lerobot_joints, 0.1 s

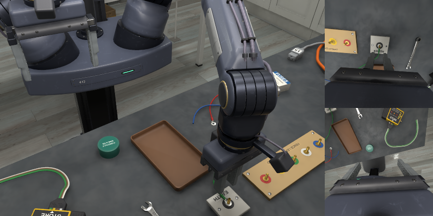R joints -12 18 12 96 -23 76 31, 424 -138 258, 0 0 -100, 0 -100 0, 110. L joints -11 68 -2 47 -19 70 27, 650 102 60, 0 0 -100, 18 -98 0, 24. Torso joints 498. Camera 934 -165 567, -69 31 -65, 40 91 1
{"right_j1.pos": -11.7, "right_j2.pos": 17.7, "right_j3.pos": 12.0, "right_j4.pos": 96.1, "right_j5.pos": -22.7, "right_j6.pos": 76.0, "right_j7.pos": 30.8, "right_grip.pos": 100, "left_j1.pos": -10.8, "left_j2.pos": 67.6, "left_j3.pos": -1.7, "left_j4.pos": 46.8, "left_j5.pos": -19.2, "left_j6.pos": 70.3, "left_j7.pos": 27.4, "left_grip.pos": 22, "t1.pos": 497.5}

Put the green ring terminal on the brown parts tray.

{"right_j1.pos": -11.6, "right_j2.pos": 17.7, "right_j3.pos": 12.0, "right_j4.pos": 96.1, "right_j5.pos": -22.7, "right_j6.pos": 76.0, "right_j7.pos": 30.8, "right_grip.pos": 100, "left_j1.pos": -10.7, "left_j2.pos": 68.0, "left_j3.pos": -1.8, "left_j4.pos": 47.0, "left_j5.pos": -19.2, "left_j6.pos": 69.5, "left_j7.pos": 27.5, "left_grip.pos": 22, "t1.pos": 497.6}
